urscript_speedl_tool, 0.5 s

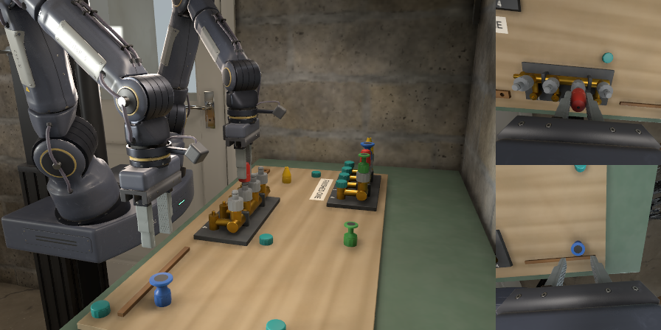R -158 301 661, 0 100 0, -32 0 -95, 46. L -16 297 989, 0 100 0, -32 0 -95, 27. Base. Camera 447, -1 27 96, 100 3 0

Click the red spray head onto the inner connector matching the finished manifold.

speedl(in_tool([0.000, 0.000, 0.000, 0.00, 0.00, 0.00]), a=5) # right
rq_move(148) # right
speedl(in_tool([0.001, 0.000, 0.015, 0.00, 0.00, 0.00]), a=5) # left
rq_move(255) # left
set_base([0.000, 0.000, 0.000])
